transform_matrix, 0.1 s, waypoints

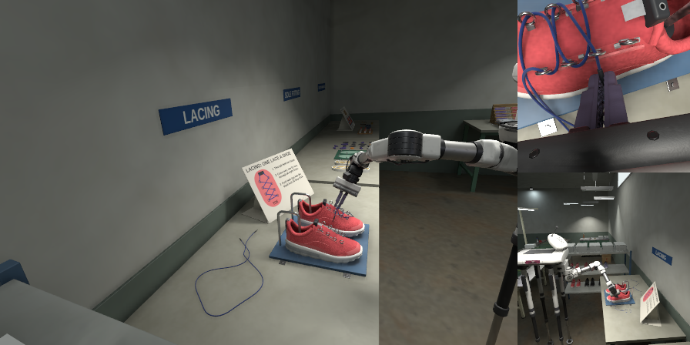R 795 -69 98, 36 47 -81, 93 -9 36, 4. Base. Camera 659 1025 639, 40 -86 -32, -92 -39 -9
matrix: -0.100 0.928 0.359 0.795 0.880 -0.086 0.466 -0.069 0.463 0.363 -0.808 0.098; gripper: 0.004
base: 0.000 0.000 0.000

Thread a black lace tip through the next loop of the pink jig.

matrix: -0.005 0.945 0.326 0.793 0.804 -0.190 0.564 -0.078 0.595 0.265 -0.759 0.086; gripper: 0.011
